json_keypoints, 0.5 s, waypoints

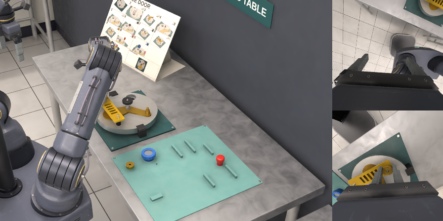R 468 131 86, 0 0 -100, 63 78 0, 28. L 218 312 309, 0 0 -100, 0 -100 0, 110. Base. Camera -436 -1137 1172, 56 57 -60, 72 -70 1
{"right": {"points": [467.7, 131.1, 205.6, 452.7, 112.8, 85.6, 482.5, 150.0, 85.6]}, "left": {"points": [218.6, 312.5, 428.8, 218.3, 247.4, 308.8, 218.3, 377.4, 308.8]}, "base": [0.0, 0.0, 0.000]}

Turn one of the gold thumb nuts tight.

{"right": {"points": [467.7, 130.8, 205.3, 447.0, 138.1, 85.3, 488.6, 124.2, 85.3]}, "left": {"points": [218.7, 312.5, 428.7, 218.6, 247.5, 308.7, 218.6, 377.5, 308.8]}, "base": [0.1, 0.2, 0.000]}
